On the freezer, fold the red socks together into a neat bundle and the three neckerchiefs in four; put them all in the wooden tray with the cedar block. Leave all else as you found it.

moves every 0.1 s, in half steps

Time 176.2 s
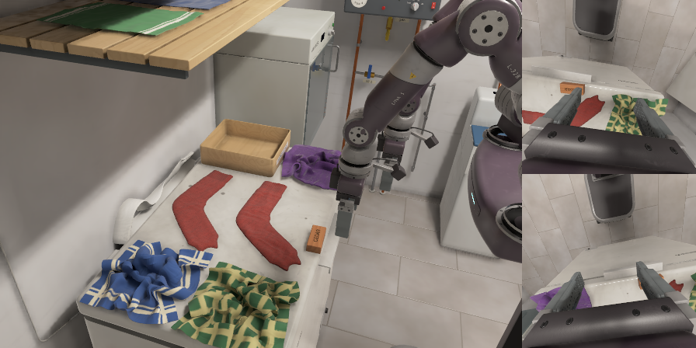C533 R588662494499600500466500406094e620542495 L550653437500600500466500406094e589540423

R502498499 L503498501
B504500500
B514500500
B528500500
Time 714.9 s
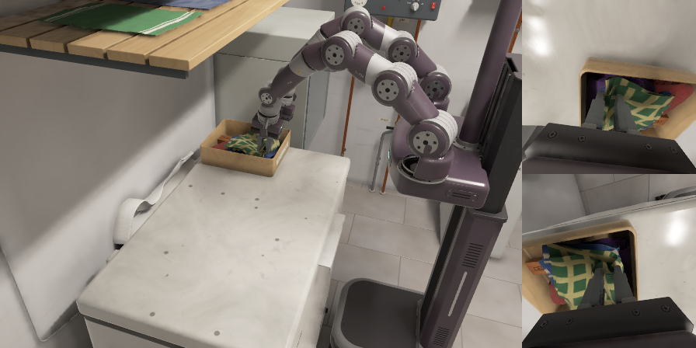C533 R514685597482598490593514467020e576582593 L505684571492598519406486532021e555585530

R507482496499500498500 L508486498
R511482496498500496500 L513486495500500496500
R516486496498500496500 L517490493
R521492493497500495500 L520494491498500496500
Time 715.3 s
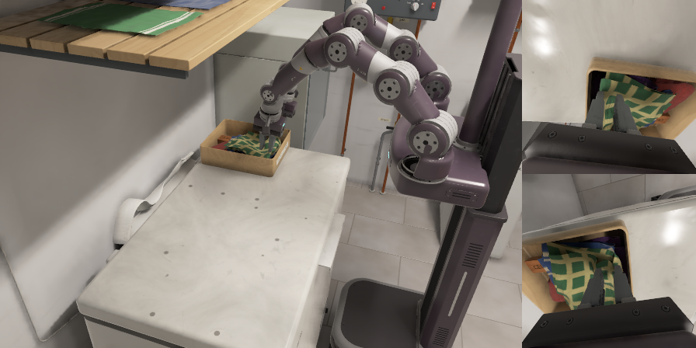C533 R517682596484598489594512467020e578580593 L508682570494598519406488532021e556582529

R524494489 L523496492497500495500
R522494490500500496500 L523496492
R518490495 L519492494499500498500
R513482495 L513486495
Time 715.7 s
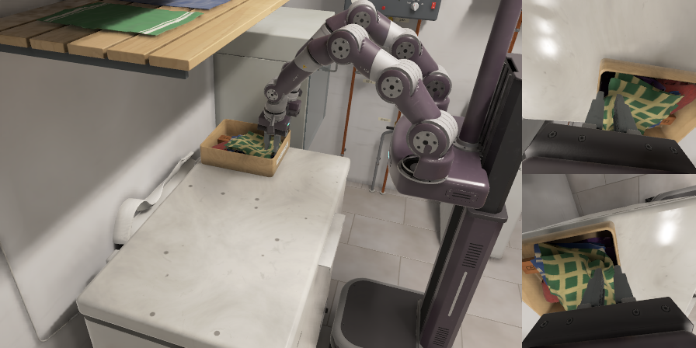C533 R521681595486598488594509467020e579577593 L512681568497598518406491532021e558580528

R510472497501500502500 L510474497500500500500
R506464499500500504520 L505462497502500504519
R504452507502504508500 L497450490503496510500
R504444516504510511522 L491442484504492511515
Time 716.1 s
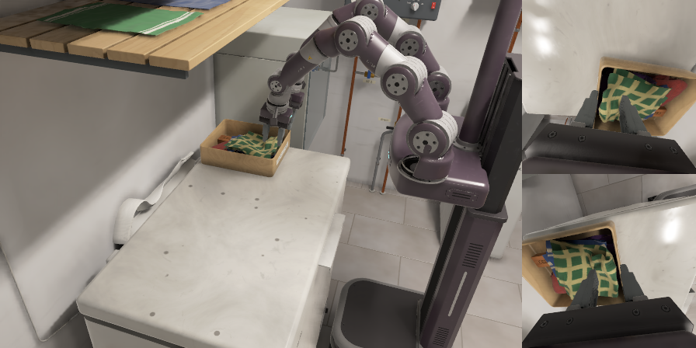C533 R522673595483598489593513466040e584571592 L512674567493598519406487531040e562574526

R504442520506516515500 L488440482505488513500
R504444523506518515500 L485442481506484515500
R502450524503518514500 L485450481505482513500
R502456524502520512500 L483456482506480511500
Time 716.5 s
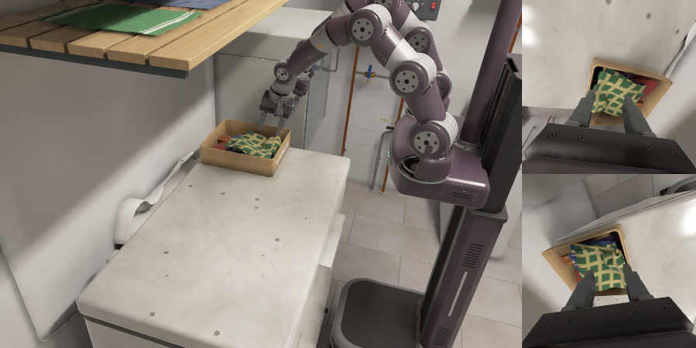C533 R522660601469595497585526453050e593563592 L508660563479595522405475517050e568566520

R498466522501520511500 L484466484508480510500
R499476519500516509500 L488474486505484509500
R500486512500510504500 L493486492503492505500
L499494498
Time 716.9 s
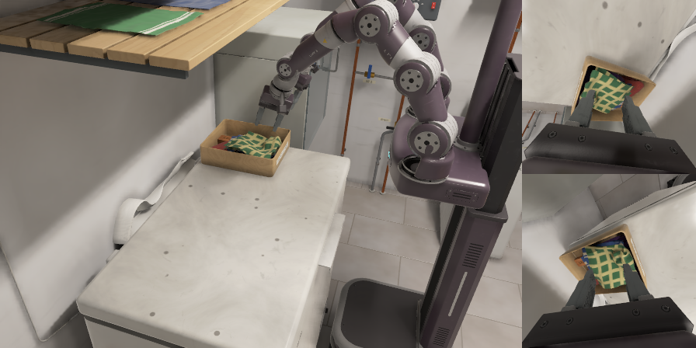C533 R522656604464593500578530445050e597560592 L506656561472593523405470507050e571563517

hold
hold
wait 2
R504498498
R504498498
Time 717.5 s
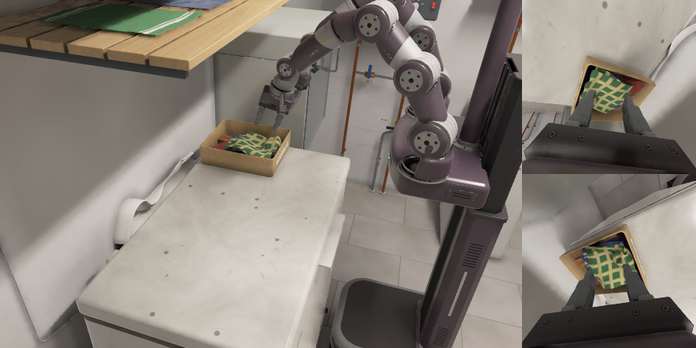C533 R522656604465594500578530445050e597560592 L506656561472593523405470507050e571563517

hold
hold
R522490499500504500520 L516490484499492498520
R542482497498510501500 L531482469501486497500
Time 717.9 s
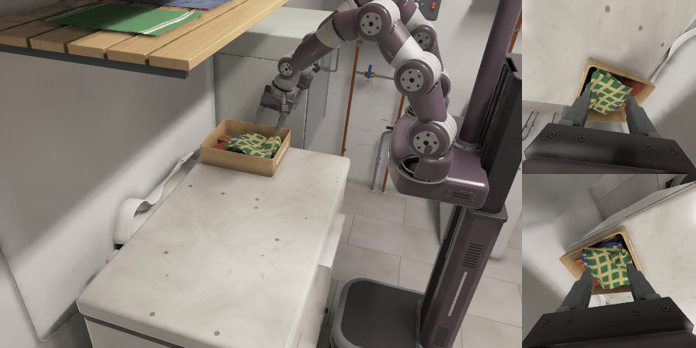C533 R525655604465593501577530443070e599559591 L508655559472594522404471504070e572562517

R554480498497514499500 L542478461504486498500
R560480497496516497510 L546480459503484496510
R560484497496518497500 L547484456502482495500
R560488497496518497500 L547488453502482495500
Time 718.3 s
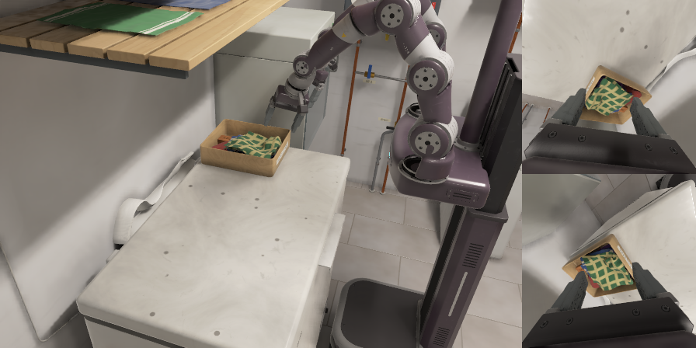C533 R537651604465594503569528433080e609554590 L517651549472594521404473491080e580556511

R563492495496516497500 L549490452500482496500
R567492493495516496500 L552492453499484494500
R565494494494514494500 L552494453501486493500
R561496494495514496500 L548496455501486493500
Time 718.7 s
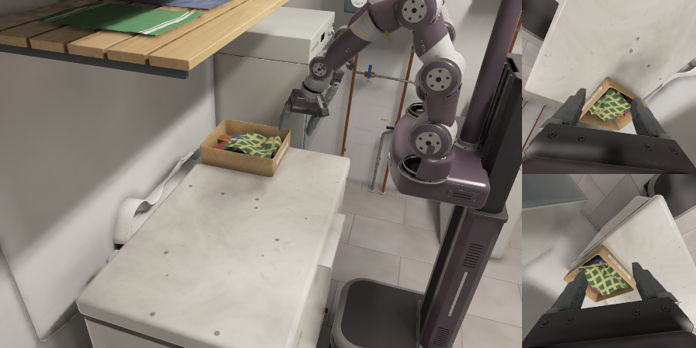C533 R551650602468595503561523425080e619550587 L528650539473595518405477479080e590551504

R555498492495514496500 L544498460499486494500
R549498493497510495500 L538498465499488494500
R530498497498506496500 L522498478
hold
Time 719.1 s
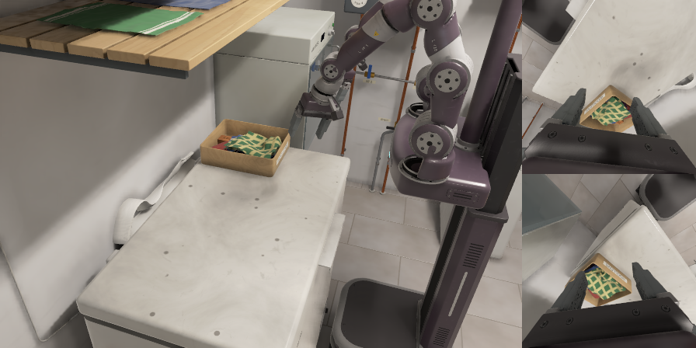C533 R560650601470595503556521420080e626548586 L535649533475595517406480473080e596549500

R500500500 L502500499
hold
hold
hold
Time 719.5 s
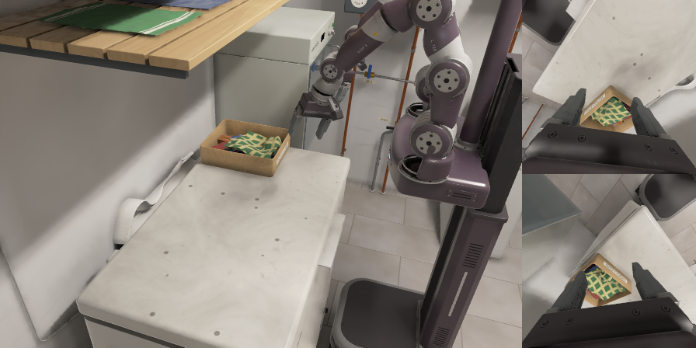C533 R559650601470595503556520420080e626548586 L534650533475596516406480473080e596549500

hold
hold
hold
hold
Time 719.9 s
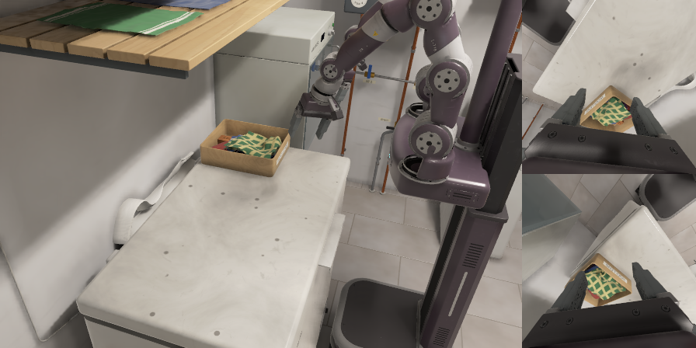C533 R559650601470595503557520420080e626548586 L534650533475596516406480473080e596549500

hold
hold
hold
hold
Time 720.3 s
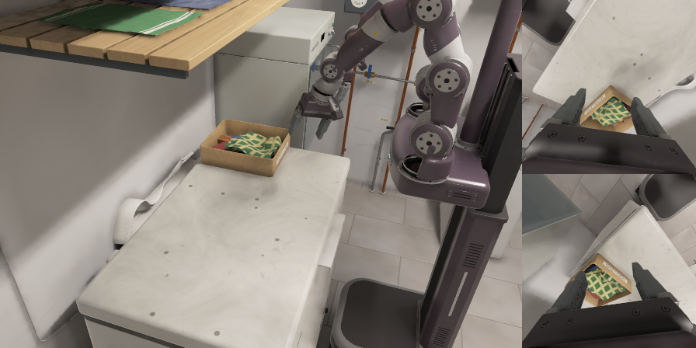C533 R559650601470595503557520420080e626548586 L534650533475596516406480473080e596549500

done
